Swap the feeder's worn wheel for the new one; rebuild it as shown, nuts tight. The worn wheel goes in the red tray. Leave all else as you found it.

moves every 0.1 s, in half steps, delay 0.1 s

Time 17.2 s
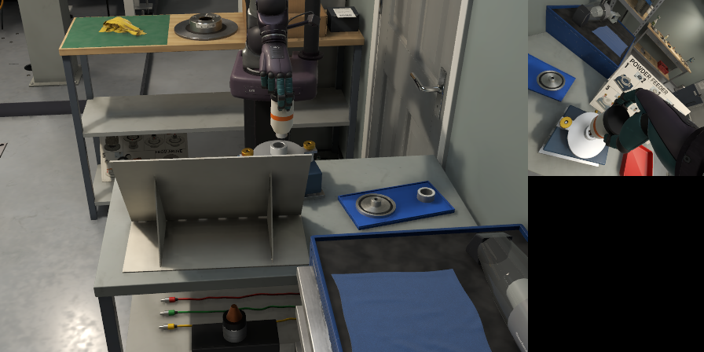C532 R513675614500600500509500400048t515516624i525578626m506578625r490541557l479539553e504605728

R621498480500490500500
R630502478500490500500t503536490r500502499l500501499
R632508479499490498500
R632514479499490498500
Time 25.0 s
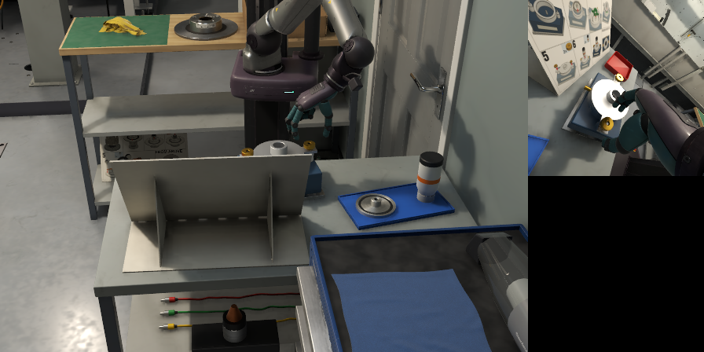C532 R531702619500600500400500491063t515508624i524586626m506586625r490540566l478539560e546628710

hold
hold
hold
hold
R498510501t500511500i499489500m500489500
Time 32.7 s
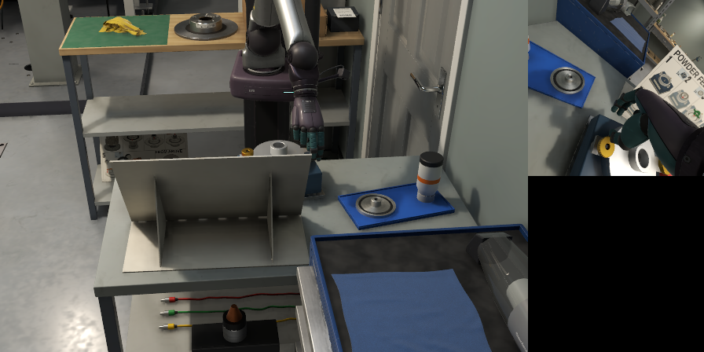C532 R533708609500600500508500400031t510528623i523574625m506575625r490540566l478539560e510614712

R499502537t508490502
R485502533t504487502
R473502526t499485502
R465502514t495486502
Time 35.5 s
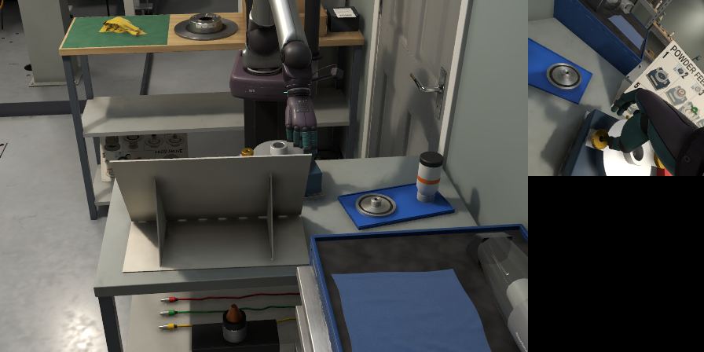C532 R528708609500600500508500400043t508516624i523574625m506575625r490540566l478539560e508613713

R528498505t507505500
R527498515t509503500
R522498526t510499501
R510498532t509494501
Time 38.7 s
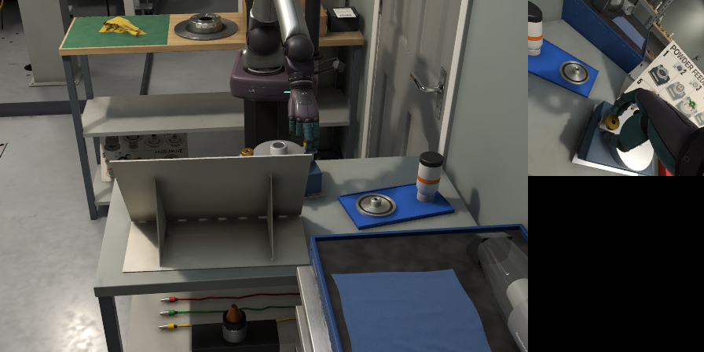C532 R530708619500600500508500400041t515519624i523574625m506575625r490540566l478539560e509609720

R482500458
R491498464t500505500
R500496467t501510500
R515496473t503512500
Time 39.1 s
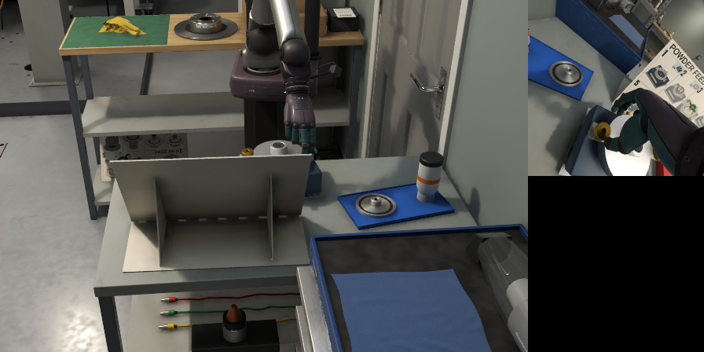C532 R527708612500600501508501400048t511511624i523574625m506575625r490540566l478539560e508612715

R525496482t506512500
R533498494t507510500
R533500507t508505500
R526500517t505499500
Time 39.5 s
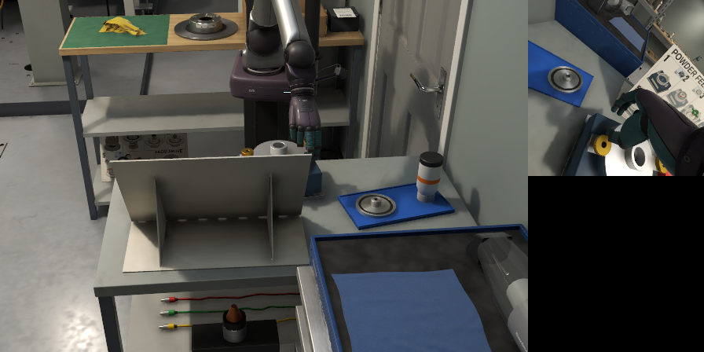C532 R531708608500600500508500400033t515527624i523574625m506575625r490540566l478539560e509613712

R518500525t503496500
R505498528t501494501
R496498530t499492501
R482498528t497491501
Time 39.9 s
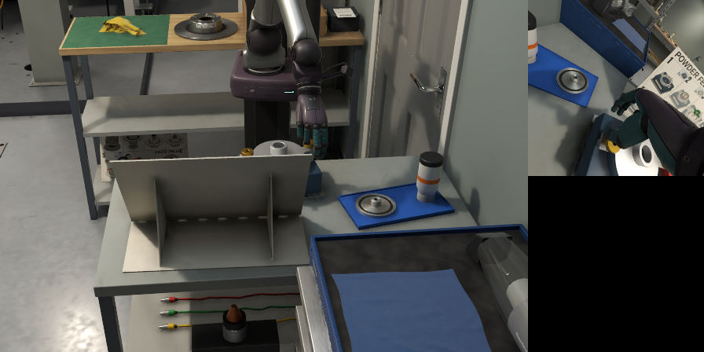C532 R534708612500600500508500400033t521526624i523574625m506575625r490540566l478539560e512612714

R474500522t494492501
R472498522t493494500
R475498531t491498500
R486496531t492503499
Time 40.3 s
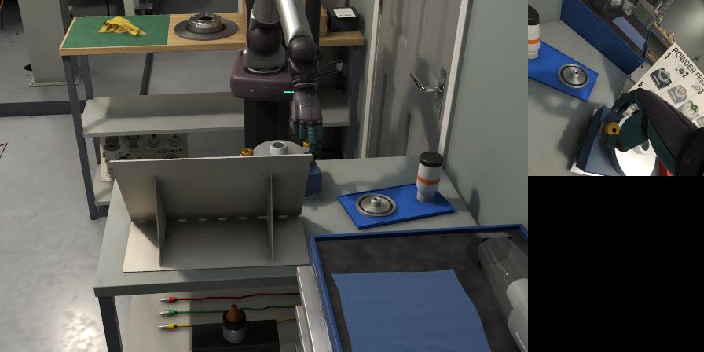C532 R531708616500600500508500400046t518514625i523574625m506575625r490540566l478539560e510611717

R495496526t496504499
Rt501504500
hold
hold
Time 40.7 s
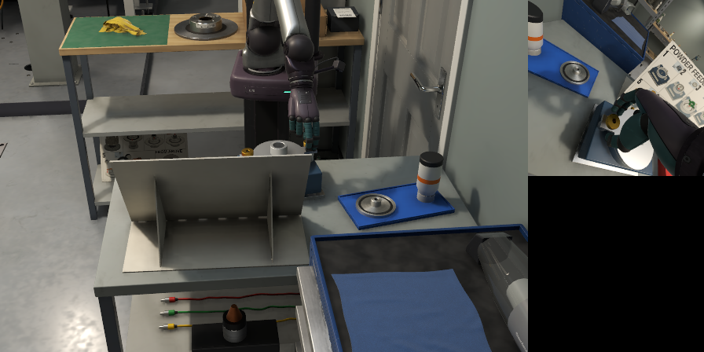C532 R530707620500600500508500400041t513518624i523574625m506575625r490540566l478539560e509609721

hold
Rt501505500i500496500m500495500
hold
Rt501505500i500496500m500495500
Rt500504500i500496500m500495500
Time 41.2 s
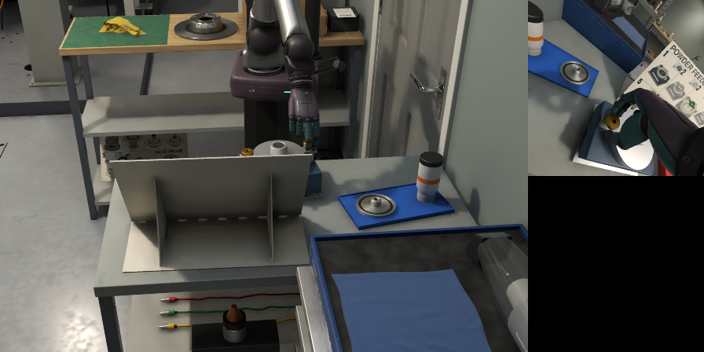C532 R530707620500600500508500400032t515523624i523571625m506571625r490540566l478539560e509609721

Rt500504500i500496500m500495500
Rt500504500i500496500m500495500
Rt500505500i500496500m500495500
Rt500501500i501500500m500499500
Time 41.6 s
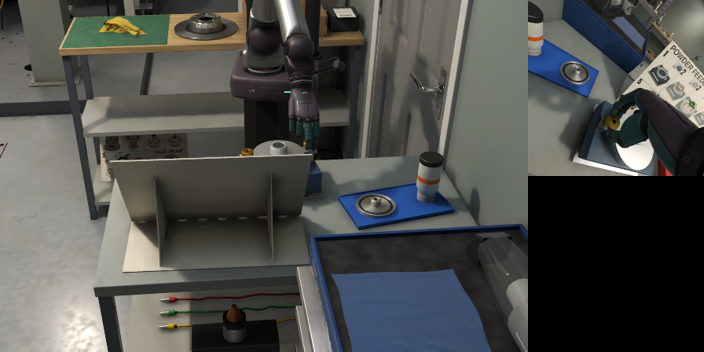C532 R530707620500600500508500400025t515526625i524567625m506566626r490540566l478539560e509609721

Rt500508498i500498499m500497498r500500499l501500499
Rt501514496i499495498m500494497r500500497l501500497
Rt501518495i498492498m499492497
Rr500500497l501500497
R498496501500496500500i499492498m500491497r500500497l501501497
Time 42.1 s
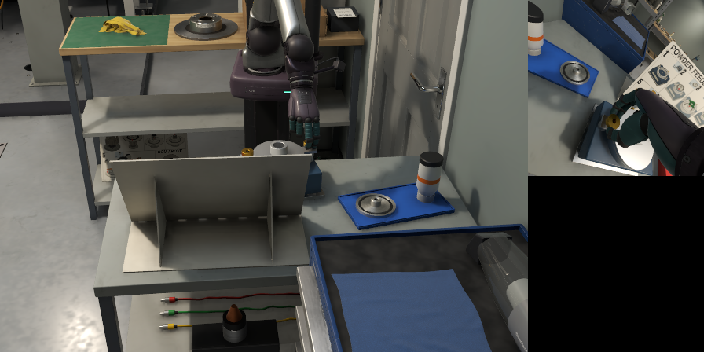C532 R530707620500600500508500400022t515528624i524566625m506566625r490540563l479539557e509609721

R498492501500488500500
R498488501500476500500r500500497l500500498
R498482501500462500500r500501497l500500498
R498478501500458500500
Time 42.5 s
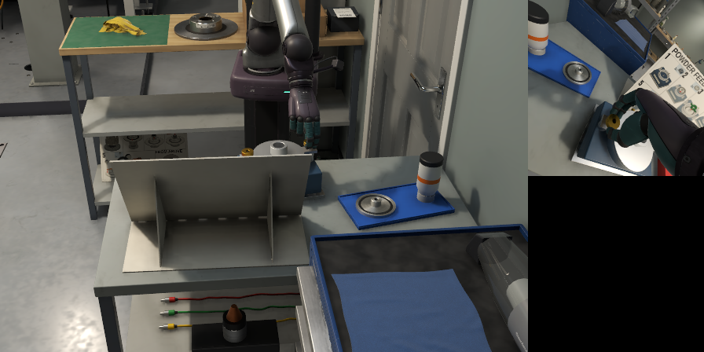C532 R530707620500600501514501401022t515528624i524566625m507565625r490540560l479540554e507609720

R498476501498460499500
R490474497498470499500t501517495r500501498l500501499
R474468489
R448460476501492498500
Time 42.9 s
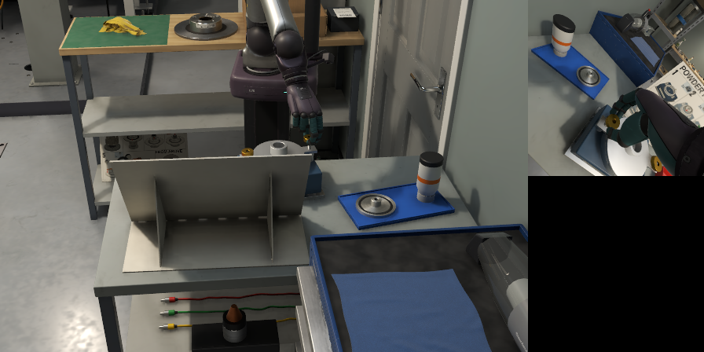C532 R530703619499600500536500407022t515528624i524566625m507565625r490541558l479540553e496609719

R423452461501496498500r499501499l500501499
R401452451501496498500
R390458446500494500500
R384472447
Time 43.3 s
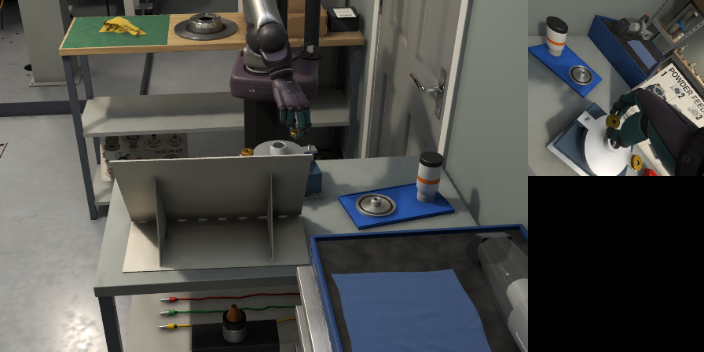C532 R519696614500600500540500408022t515528624i524566625m507565625r490542556l478541551e490611718

R379490448500496500500
R381510450
R382532455
R390554463
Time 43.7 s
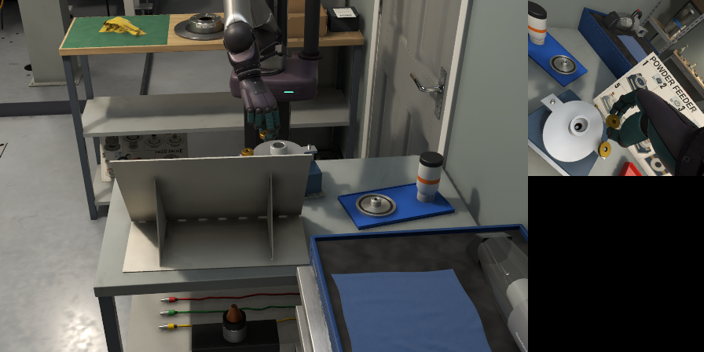C532 R499694604500600500543500410022t515528624i524566625m507565625r490542556l478541551e480616712

R399576474500506500500
R413592485500512500500
R426606497498520501500
R445614506498524501500
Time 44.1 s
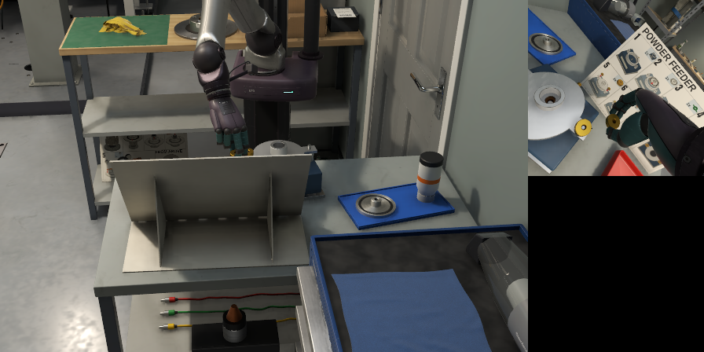C532 R481705599500600501540501409022t515528624i524566625m507565625r490542556l478541551e471625706

R460620510498524501500
R477614508500520500500
R488600507
R497574503
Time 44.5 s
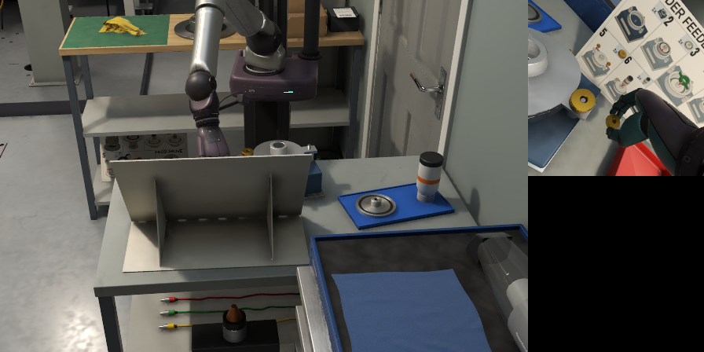C532 R473725599500600500528500404022t515528624i524566625m507565625r490542556l478541551e467630702

R499548504
R501524502
R501510502
hold
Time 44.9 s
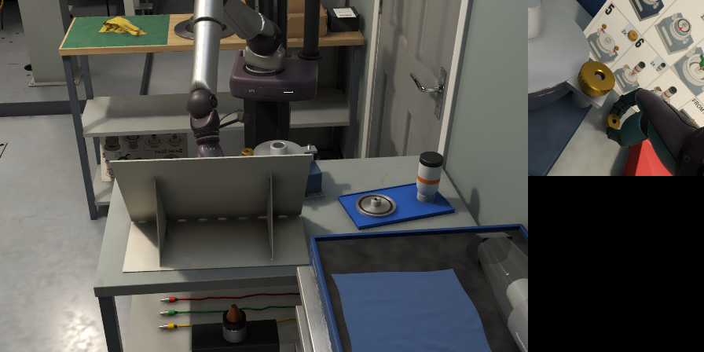C532 R473736600500600500526500403022t515528624i524566625m507565625r490542556l478541551e465635699

hold
Rt501513497i499494499m499493498r500501500
Rt500504499i500498499m500498499
Rt500499500i500501500m500501500r500499500
Rt500497500i500503500m501503500r500499500
Rt500495500i500505500m500505500
Rt500491500i500510500m500509500r500500503l500500503
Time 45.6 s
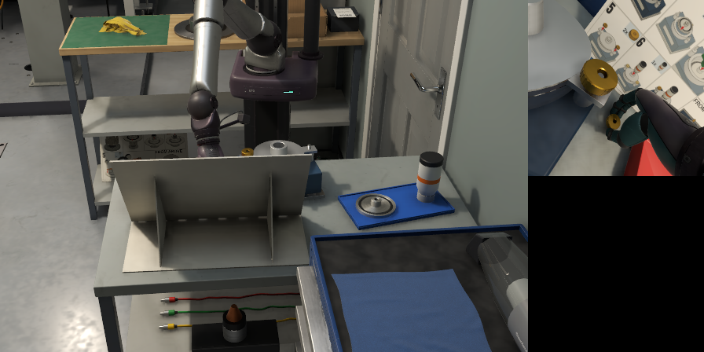C532 R473736600500600500526500403027t515526625i524568625m507568625r490542556l478541551e465635699

Rt500493500i500506500r500499504l500499503
Rt500496500m500504500r500499507l501498506
hold
Rr500500504l500500503
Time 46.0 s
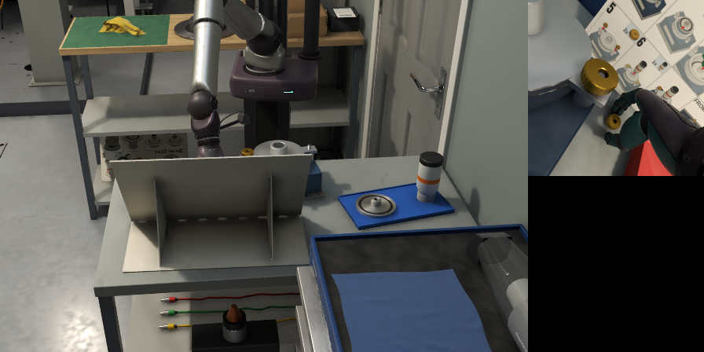C532 R473736600500600500526500403042t515518625i524575625m507575625r490541562l479540556e465635699

Rr500500502l500500502
Rr500500502
R499496502
R499484502l500500501
R499470502500502500500
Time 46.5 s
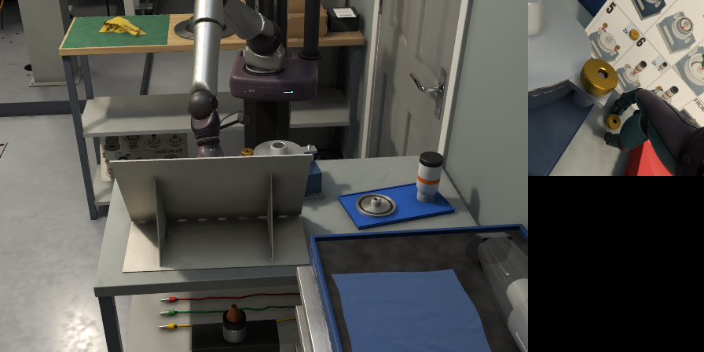C532 R473736600500600500526500403042t515518625i524575625m507575625r490541566l478539559e465635699

R499458502500508500500
R498454501500516500500
R496450499500534500500l501500500
R494442498500552500500
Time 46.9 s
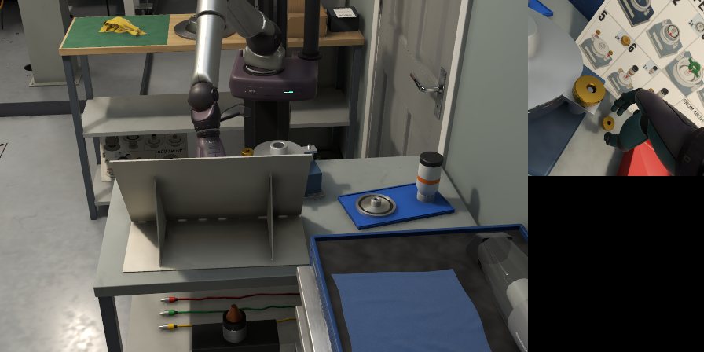C532 R472730600500600500520500402042t515518625i524575625m507575625r490541566l478539560e468631700

R496434499500568500500
R498426501499578502500
R499418502499582502500
R505412503499584502500
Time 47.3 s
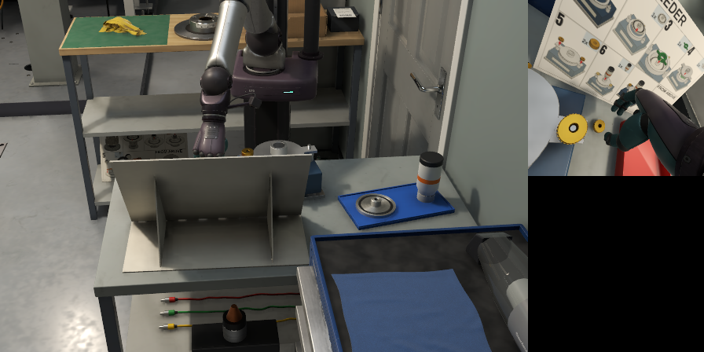C532 R472719599500600501481501402042t515518625i524575625m507575625r490541566l479539559e487623701

R512410509499584502500
R519412513499584502500
R532422521499582502500
R542438528501582502500
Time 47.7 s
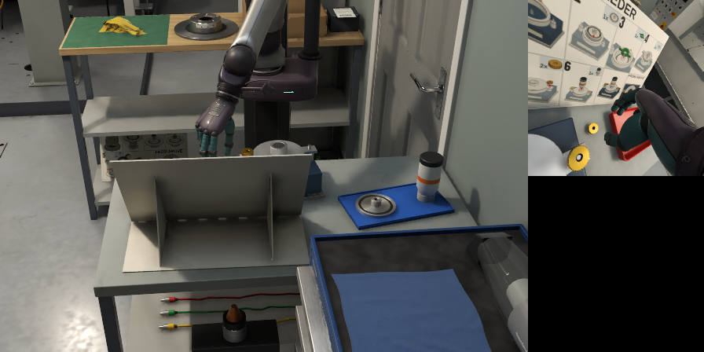C532 R474705601501600500437500422042t515518625i524575625m507575625r490541566l479539559e512621702

R551464534501582502500
R556484537501582502500
R556504537501578502500
R553516535502572501500
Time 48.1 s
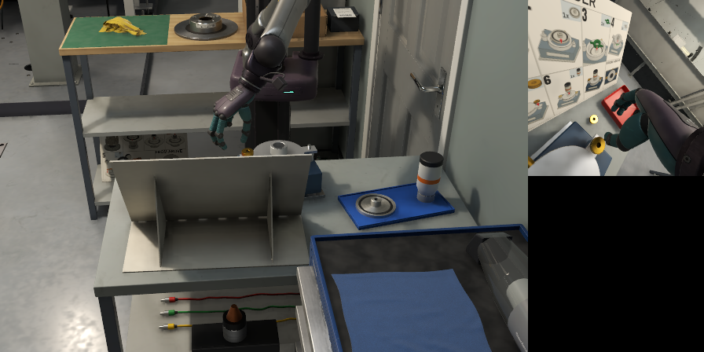C532 R483698606500600499408500460042t515518625i524575625m507575625r490541566l479539559e529625703

R540520527502552501500
R526518519502532501500
R513512514502516501500
R508508510502510501500
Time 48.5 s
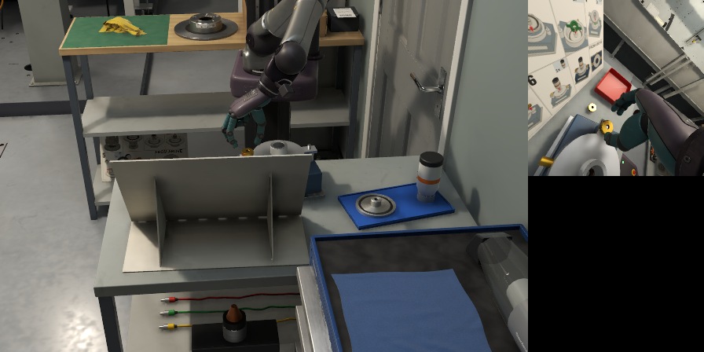C532 R489701610500600500401500488042t515518625i524575625m507575625r490541566l479539559e537631701

hold
hold
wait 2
R499506502
R499514502
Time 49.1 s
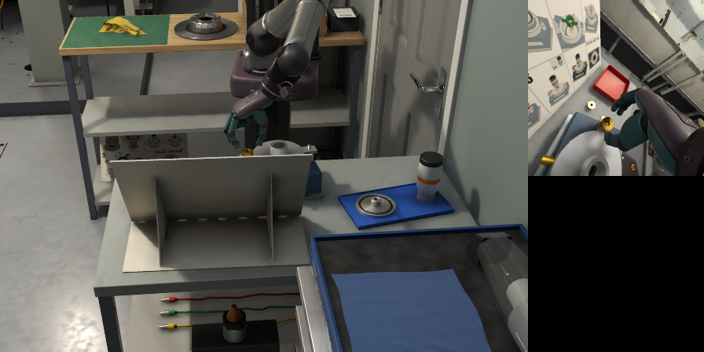C532 R490702611499600500400500492042t515518625i524575625m507575625r490541566l479539559e538632700

R499524502
R499530504
R497530503
R497524503
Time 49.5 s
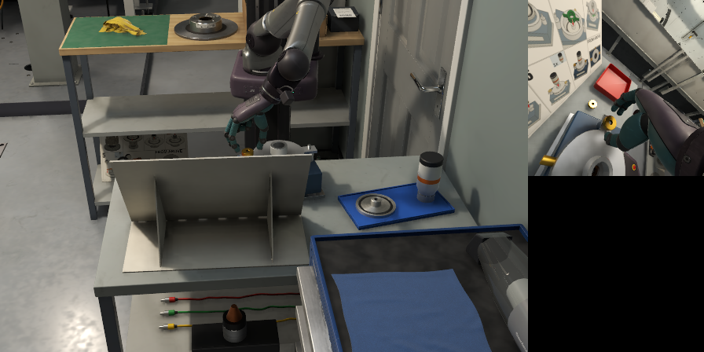C532 R491706610500600500400500492042t515518625i524575625m507575625r490541566l479539559e539633700

R498514501
hold
hold
hold
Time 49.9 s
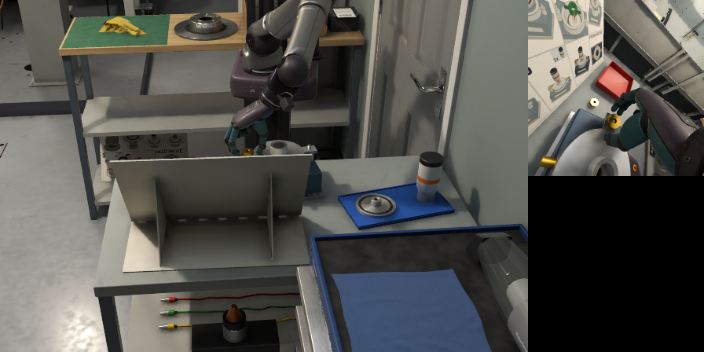C532 R490709611499600500400500491042t515518625i524575625m507575625r490541566l479539559e539634699

R498496501t500506500i500496500m500495500
R498496499
Ri500496500m500495500
Rt500505500i500496500m500495500
R498498501498492499500t500504500i500496500m500495500
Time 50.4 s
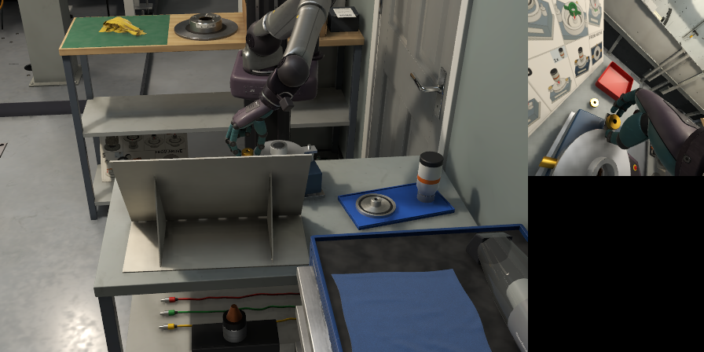C532 R490709610500600500400500492032t515524625i524571625m507570625r490541566l479539559e539635699

R498498501498480499500t500505500i500496500m500495500
R499498502500462500500t500502500i500496500m499500500
R499498502500444500500t500500499i500496501m500501500
R497498503500430500500i500496500
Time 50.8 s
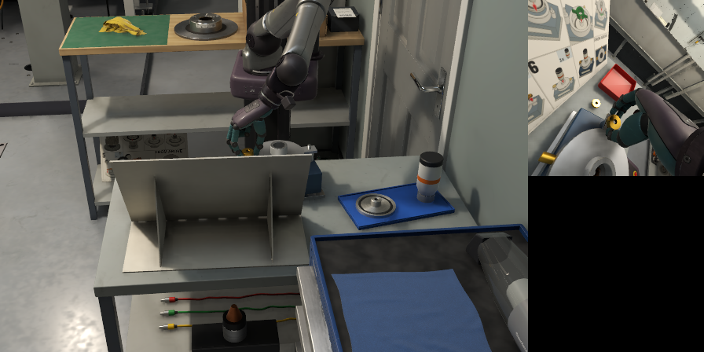C532 R490709610500600500402500482025t515526625i524566625m506567626r490541566l479539559e539632701

R497498503501422498500t500506499i499499500m500496499
R497498503500418500500t501515497i499496498m500492498r500500498l500500498
R497498503500416500500t501522494i498493497m499490496r500500497
R497498503498416499500t501523493i499491497m500490496l501500497
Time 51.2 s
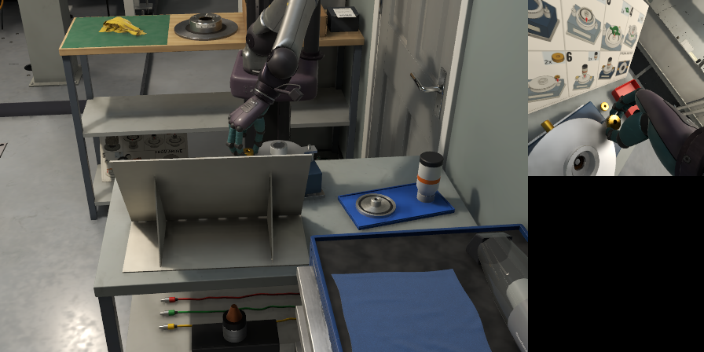C532 R490709610500600501418501442023t516527624i524565625m506566625r490541565l479539559e533623707

R497498503499416498500t500522493i499491497m500490496r500500497
R498498501499416498500r500500497l501500498
R498498501498418499500l500500498
R498498501498420499500r500500497l500500498
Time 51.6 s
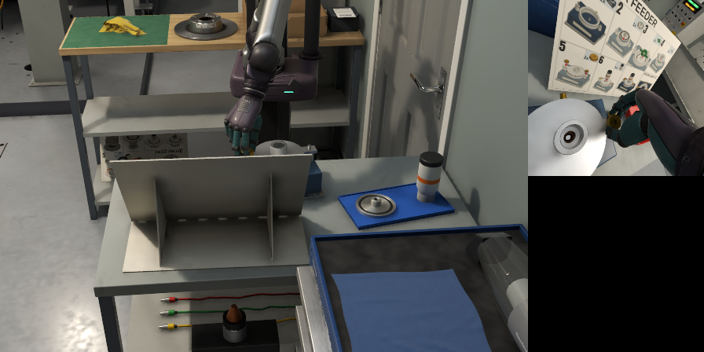C532 R491709610500600501456501410021t517528624i524564625m506566625r490540562l479539556e516614712

R496498501498426499500
R496496501499440498500t499522493r500501497l500501498
R496496499499458498500
R496496499499478498500
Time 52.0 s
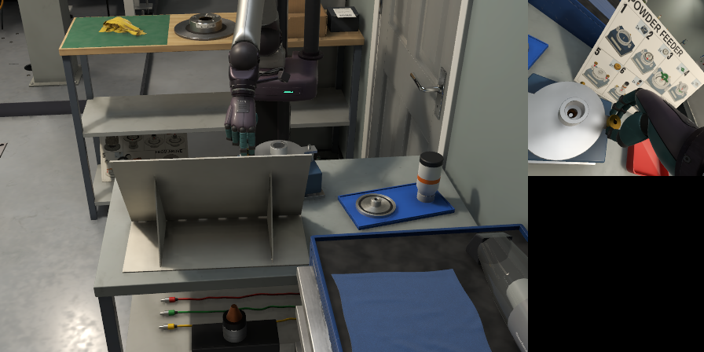C532 R491709611499600501498501400021t517528624i524564625m506566625r490541559l479540554e495612714

Rr500501498l500501498
hold
hold
Rt499517495i499494498m500493497r500501500
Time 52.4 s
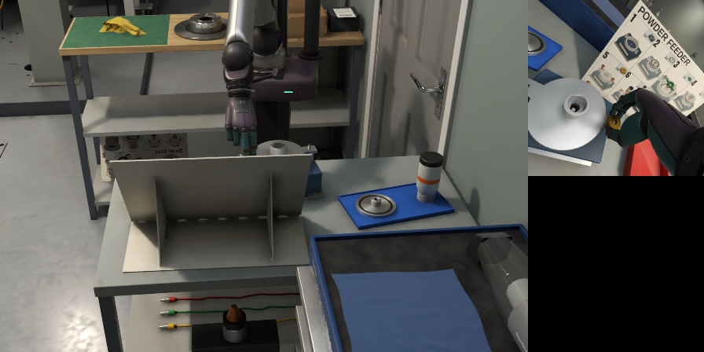C532 R491709611500600500508500400022t517528624i524564625m506566625r490542556l478541551e490613714

Rt499506499i500498500m500498500r500500501
Rt500499500i500501500m500501500l500500501
Rt500497500i500503500m500503500
R498498499500500500500t500496500i500505500m500505500
Rt499492499i500509500m500507500r500498503l501499503
R499500502t498493499i500507500r500497504l500499503
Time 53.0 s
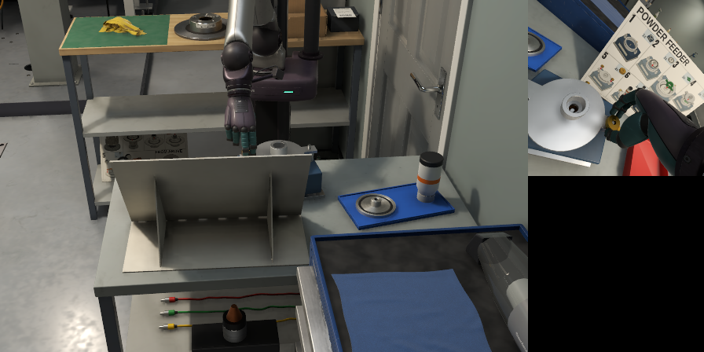C532 R490709610500600500508500400029t517524625i524567625m507569625r490542557l478541552e490613714

Rt498496500r500499506l500499504
Rt499500500l500500503
Rr500500502l500500503
R497498497r500500502
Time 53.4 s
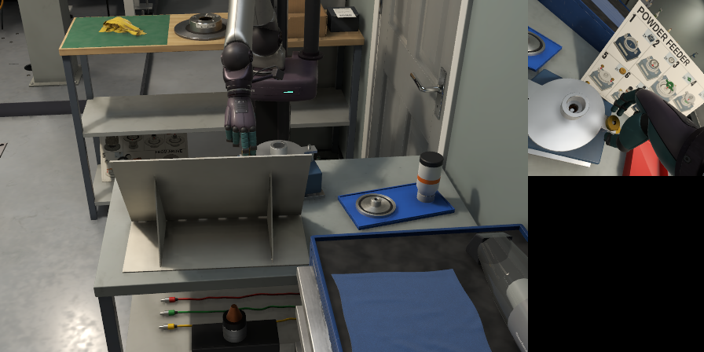C532 R490709610500600500508500400041t515518624i524574625m507574625r491540563l478540556e490613714

R489500472
R481500447r499501502l501499502
R486502443
R500498452t500507500r500500501
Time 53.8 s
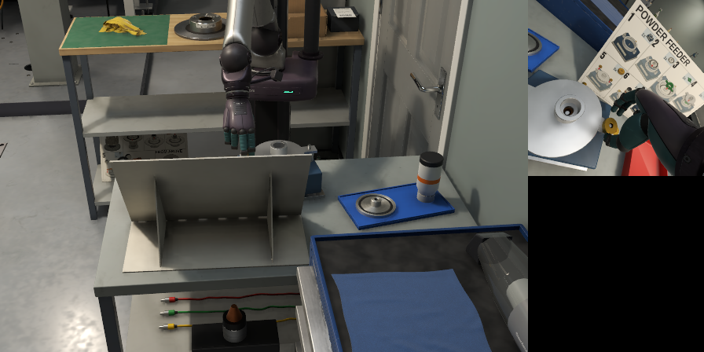C532 R489709607500600501508501400046t515513625i524574625m507574625r490540565l478540558e489615711

R518498470t502513500
R529496483t506514500
R536498497t509511499
R537498510t510507500
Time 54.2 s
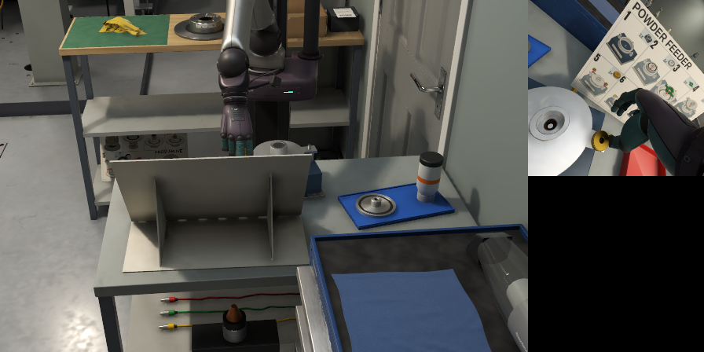C532 R489709600500600500509500400040t508519624i524574625m507574625r490540566l479539560e489618706

R529500522t510500500
R517500529t507496501
R502500532t503494501
R492498531t500493501
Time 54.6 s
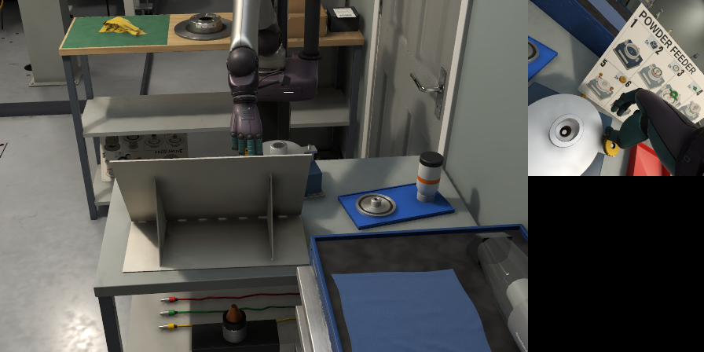C532 R494709602500600500509500400032t520527623i524574625m507574625r490540566l479539560e492617708

R481500526t497492501
R472500520t495490501
R465498507t493491501
R464498497t490493501
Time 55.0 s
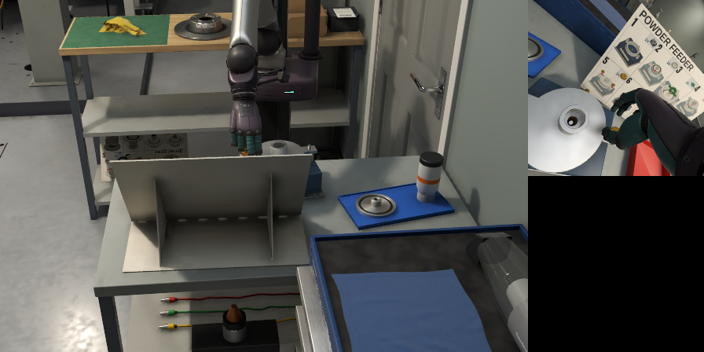C532 R493709606500600500508500400037t523522624i524574625m507574625r490540566l479539560e491615711

R467498483t488497500
R476498473t487504499
R492498469t490510499
R506498470t496513499
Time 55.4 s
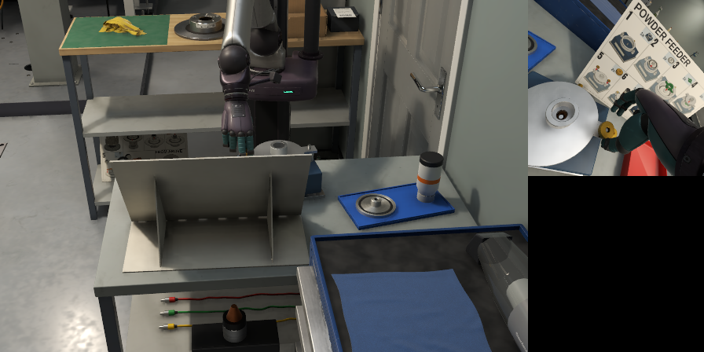C532 R488709604500600501508501400052t513507625i524574625m507574625r490540566l479539560e489616709

R520498478t501512499
R526496486t505509500
R529496499t506506500
R530498510t507502501
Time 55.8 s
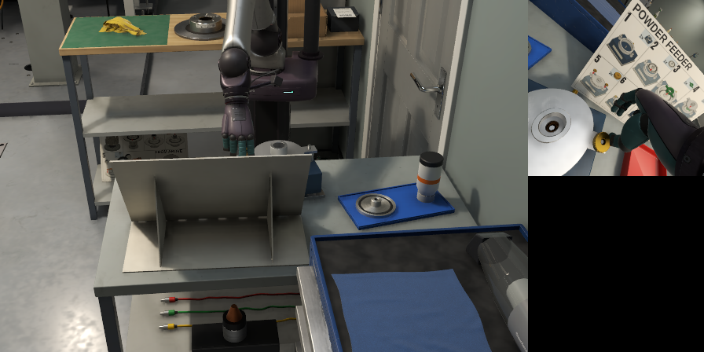C532 R489709600500600500508500400037t507522623i524574625m507574625r490540566l479539560e489618706

R525500521t508498501
R517502529t508494502
R505502535t507491502
R493502535t505488502
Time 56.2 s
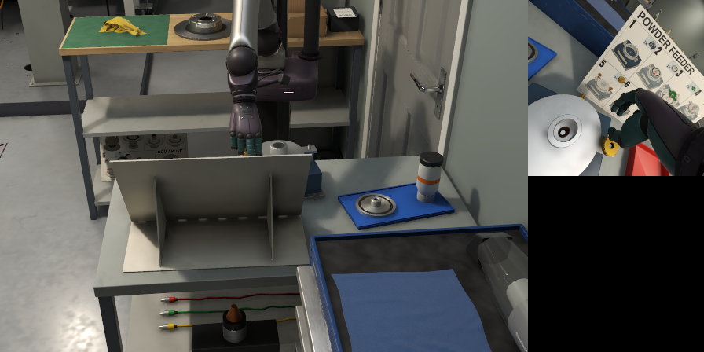C532 R494708601500600500509500400029t514530623i524574625m507574625r490540566l479539560e492617708

R478502527t501486502
R468500519t497486501
R465500507t494489500
R464498497t491493500
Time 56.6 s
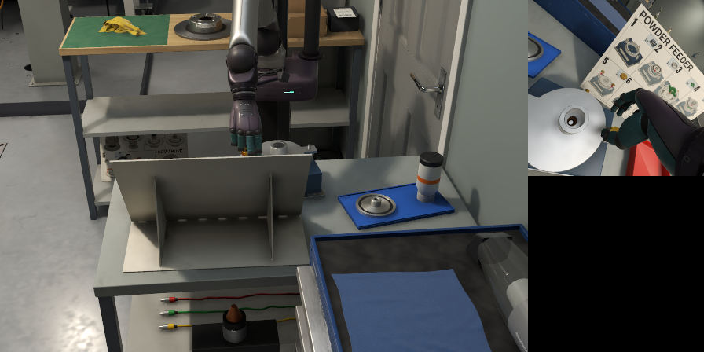C532 R493709606500600500508500400040t524519625i524574625m507574625r490540566l479539560e491615711

R469498484t490499500
R480498474t490505500
R493498471t492510499
R506498470t496513499
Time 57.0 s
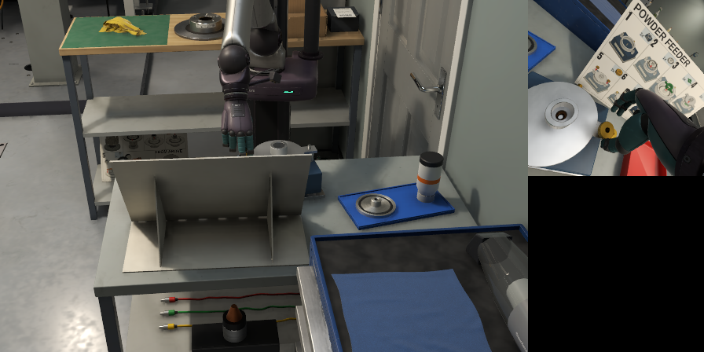C532 R488709604500600501508501400053t515506625i524574625m507574625r490540566l479539560e489616710

R518496478t501514499
R526496486t505512500
R532496498t507510500
R533498509t509506500
